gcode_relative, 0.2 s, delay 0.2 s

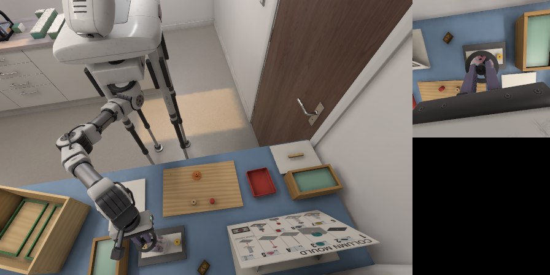R 891 85 251, 29 3 -96, 13 -99 1, 18. Base. Camera 984 314 932, -55 3 -83, 15 99 -5

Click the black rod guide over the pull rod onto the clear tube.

G91 G1 X0.2 Y-0.1 Z-3.3 A0.0 B0.0 C0.0 S0.5
